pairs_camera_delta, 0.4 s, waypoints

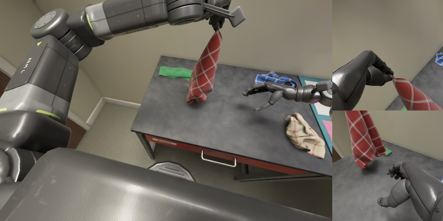R 371 -43 543, -65 51 56, -27 -84 46, 70, tips 15 4 124, 21 90 125, 4 90 125, -13 90 122, -28 92 108. L 170 -280 405, 36 7 93, -53 84 14, 0, tips 12 -39 125, 22 -47 125, 4 -49 125, -13 -47 122, -27 -49 110. Base. Head 14 58. Camera 1410, -1 -52 -85

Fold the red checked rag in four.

R: position x=-39 y=-7 z=+6 rotation rx=-3.4 ry=-0.6 rz=+13.7 grip=+2 thumb thumb_x=+0 thumb_y=-1 thumb_z=+0 index index_x=+0 index_y=+1 index_z=+0 middle middle_x=+0 middle_y=+1 middle_z=+0 ring ring_x=+0 ring_y=+1 ring_z=+0 little little_x=+1 little_y=+1 little_z=+0 | L: position x=-55 y=+7 z=-31 rotation rx=+1.6 ry=+4.9 rz=+5.6 thumb thumb_x=+5 thumb_y=-25 thumb_z=-10 index index_x=-2 index_y=+11 index_z=-5 middle middle_x=+0 middle_y=+5 middle_z=-3 ring ring_x=+0 ring_y=+0 ring_z=+0 little little_x=+0 little_y=+0 little_z=+0 | base forward=+0 left=+0 turn_left=+0.0
